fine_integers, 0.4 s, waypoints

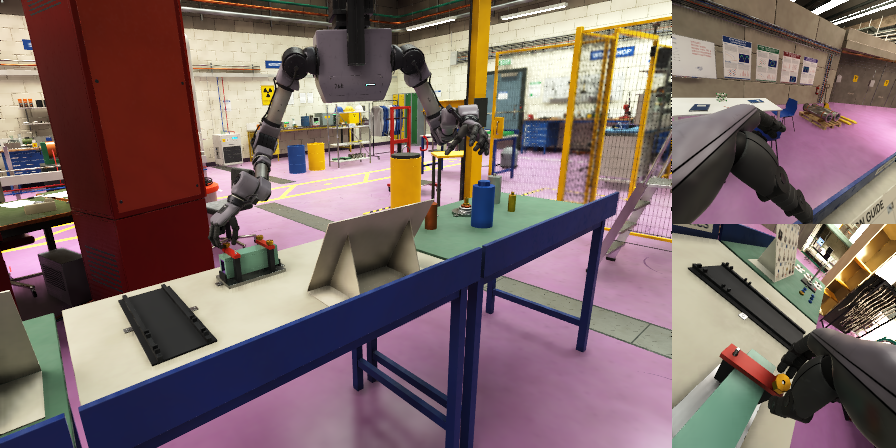R 303 -516 127, -1 0 -100, 54 -84 -1, 34, tips 15 22 124, 23 71 125, 5 71 125, -11 40 66, -27 38 59. L 459 262 427, 40 -63 -66, -92 -32 -24, 96, tips 15 12 123, 26 -105 124, 5 -106 125, -16 -106 122, -40 -102 103. Base. Camera 1669 -280 569, -95 11 -28, 12 99 -4
30313,-51553,12747,-30101,-8833,182,3405,1480,2219,12430,2268,7138,12488,500,7109,12502,-1132,4012,6555,-2706,3763,5901,45870,26181,42705,20693,-16378,11174,9600,1508,1205,12307,2593,-10550,12441,500,-10627,12528,-1612,-10637,12167,-3974,-10208,10315,0,0,0

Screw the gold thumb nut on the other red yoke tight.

30126,-51647,12829,-24595,-19526,-90,3408,1480,2163,12422,2249,7133,12489,500,7100,12506,-1148,4004,6581,-2735,3751,5861,45930,26186,42701,20710,-16374,11188,9600,1500,1194,12310,2592,-10540,12445,500,-10616,12531,-1612,-10642,12165,-3972,-10203,10318,1,1,0
